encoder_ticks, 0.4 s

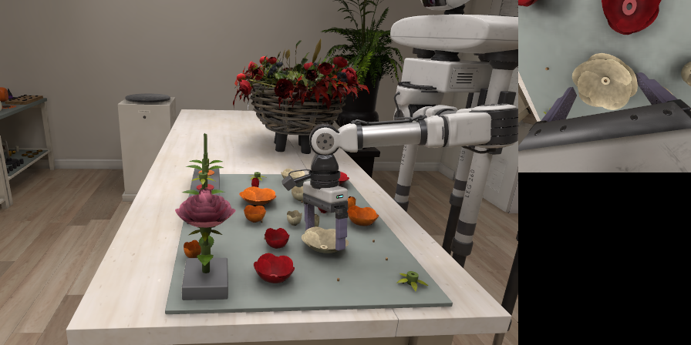R joints -83 100 95 107 -91 -87 -33, 657 272 945, -2 15 -99, 15 -98 -15, 110. Torso joints 669. Base. Camera 1053 999 1381, -29 -90 -33, -96 29 4
1108,3190,3132,3267,1014,1061,1674,110,669,0,0,2048

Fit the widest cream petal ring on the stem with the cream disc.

1108,3179,3143,3265,1028,1069,1674,110,669,0,0,2048
